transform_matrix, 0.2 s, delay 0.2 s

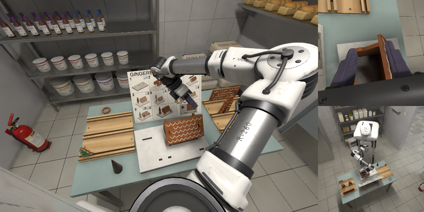R 692 16 205, 5 -69 -73, -76 -50 42, 43. Base. Head 19 47. Camera 245 26 638, 65 22 -73, 32 -95 0
matrix: 0.647 -0.760 0.053 0.692 -0.530 -0.499 -0.686 0.016 0.548 0.416 -0.726 0.205; gripper: 0.043
base: 0.000 0.000 0.000
head: 0.331 0.821

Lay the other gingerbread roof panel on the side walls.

matrix: 0.566 -0.813 0.135 0.781 -0.589 -0.514 -0.624 -0.035 0.577 0.274 -0.769 0.222
